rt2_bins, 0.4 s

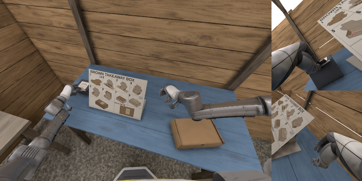R 564 -206 170, 23 15 -96, 93 25 26, 31, tips 15 27 134, 24 74 135, 6 74 135, -11 75 131. L 738 418 91, 71 -23 -67, -63 21 -74, 0, tips 17 -40 134, 18 -54 135, 6 -47 75, -11 -44 66. Base. Camera 132 -3 764, 64 -3 -76, -5 -100 0

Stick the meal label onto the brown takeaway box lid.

0 128 128 128 128 128 128 179 128 128 128 128 128 128 128 128 128 128 128 128 128 128 129 128 128 128 254 128 124 127 129 132 126 129 128 125 128 127 126 128 128 128
